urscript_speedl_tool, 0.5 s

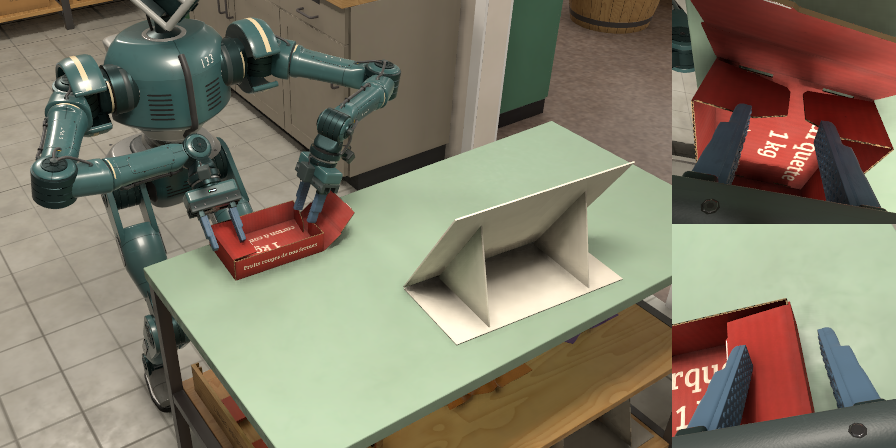R -231 993 1361, 37 65 -66, -88 0 -48, 50. L -72 1001 1482, -31 93 -19, 53 1 -85, 48. Base. Camera 1862, 0 57 82, 100 0 0

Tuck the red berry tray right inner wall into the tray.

speedl(in_tool([-0.049, 0.018, 0.045, 0.00, 0.00, 0.00]), a=5) # right
rq_move(139) # right
speedl(in_tool([-0.001, 0.001, 0.001, 0.00, 0.01, 0.00]), a=5) # left
rq_move(141) # left
set_base([0.000, 0.000, 0.000])
